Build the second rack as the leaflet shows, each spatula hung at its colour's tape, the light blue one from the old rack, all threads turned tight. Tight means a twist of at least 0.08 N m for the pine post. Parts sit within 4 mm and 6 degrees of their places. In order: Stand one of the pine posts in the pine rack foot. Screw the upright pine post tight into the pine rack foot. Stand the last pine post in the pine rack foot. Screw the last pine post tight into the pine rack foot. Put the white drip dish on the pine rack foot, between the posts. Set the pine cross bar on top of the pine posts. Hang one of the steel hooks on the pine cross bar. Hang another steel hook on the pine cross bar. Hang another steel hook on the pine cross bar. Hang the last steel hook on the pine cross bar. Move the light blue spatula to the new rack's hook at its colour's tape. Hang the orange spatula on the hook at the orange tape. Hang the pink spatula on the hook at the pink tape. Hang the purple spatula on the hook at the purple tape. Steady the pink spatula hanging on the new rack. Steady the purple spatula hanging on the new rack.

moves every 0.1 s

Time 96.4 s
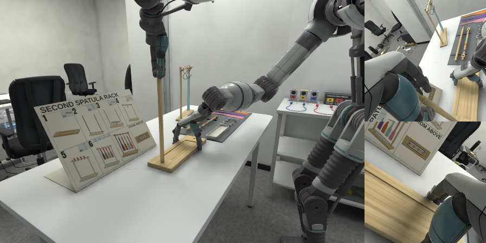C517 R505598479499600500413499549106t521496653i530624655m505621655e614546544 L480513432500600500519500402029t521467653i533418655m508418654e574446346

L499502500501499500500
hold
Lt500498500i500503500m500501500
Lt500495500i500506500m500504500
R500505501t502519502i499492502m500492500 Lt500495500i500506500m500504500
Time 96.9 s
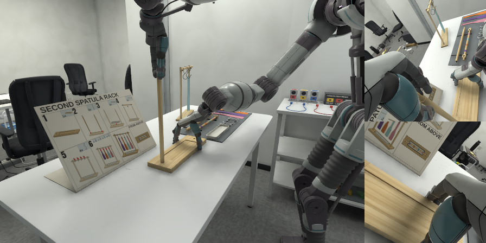C517 R505598479499600500413499549106t521496653i530624655m505621655e614546544 L480513432500600501519501402023t521464653i533422655m509420654e575446346

Lt500495500i500506500m500504500
Lt500496500i500506500m500504500
R501505500 Lt500496500i500506499m500504500
Lt500496500i500507499m500505500
Lt500496500i500506500m500505500
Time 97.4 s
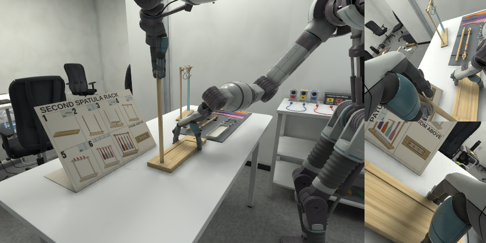C517 R505598479499600500413499549106t522496653i529624655m505621655e614546544 L480513432500600501519501402009t521458653i534432654m509426655e575446346

Lt500496500m499500500
Lt500496499i500501499m499502499
Rt500519502 Lt501487496i499504498m499507497
R501506500 Lt502483494i498506497m500510496
hold
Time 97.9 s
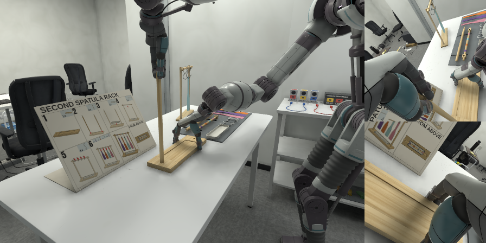C517 R505598479499600500413499549106t522496653i529624655m505621655e614546544 L480513432500600501519501402003t522454653i533436653m509427654e575446346

Lt501484495i499505498m500510496
hold
Lm499510496
hold
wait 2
Rt499518502
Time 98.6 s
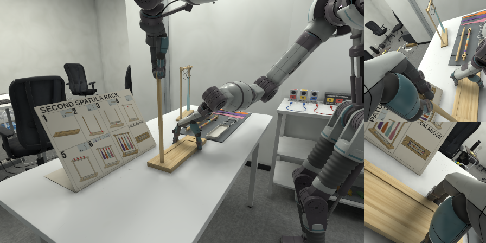C517 R505598479499600500413499549106t522496653i529624655m505621655e614546544 L480513432500600501519501402002t522454653i533436653m509427654e575446346

L499501500500501500500
hold
L499501501499502500500
L499501501500506500500
L499501500500512500500t499483494m499511495
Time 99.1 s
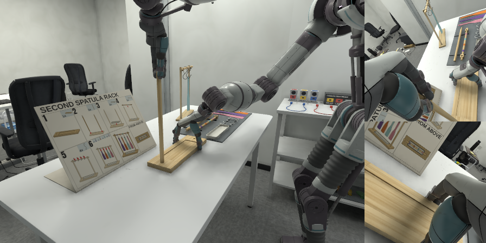C517 R505598479499600500413499549106t521496653i529624655m505621655e614546544 L480513432499600500514501401002t523454653i533436653m509427654e574446346

L498501500500518500500t499481492i499505498m499512494
L498501501500522500500t500479492i498506498m499513494
L498500501500524499500t499478491m500514494e481500520
L498500501499524499500
L498500501499524500500i499506497
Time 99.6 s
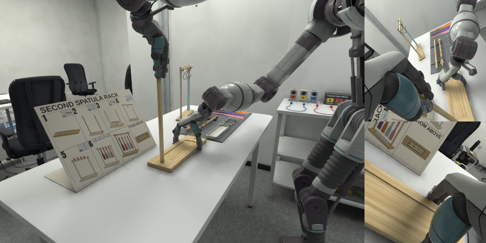C517 R505598478499600500413499549106t521496653i529624655m505621655e614546544 L480513432500600501475501403001t523453652i533437653m509428654e566448355

L498500501500524500500
R500505500 L499500501500524500500e482499524
L499500501499525500500
L499500502499525500500
L499502501498524499500
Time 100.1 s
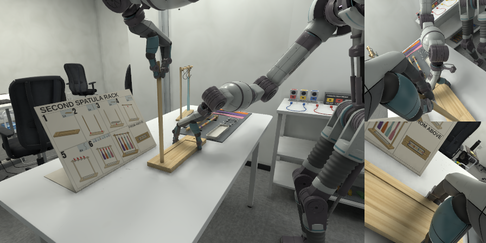C517 R505598478499600500413499549106t521496653i529624655m505621655e614546544 L479513432499600502435500424000t524453652i533437653m509428654e557448366

R501506501 L499501501498524499500e484497525
L499501502499524500500t496478491i498506498
L499500502499521500500
R501505500 L499500501499516500500
L500501501499509499500t494479491
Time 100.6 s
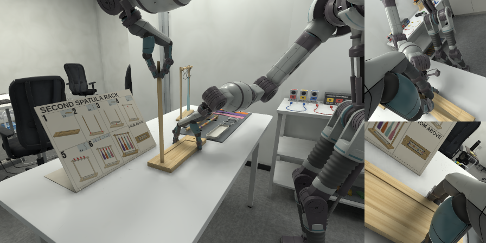C517 R505598479499600500413499549106t521496653i529624655m505621655e614546544 L479513432499600501412500453000t525453652i533436654m509429654e551448376

hold
L500501501499501500500
hold
L499500500500500500500t493478491
hold
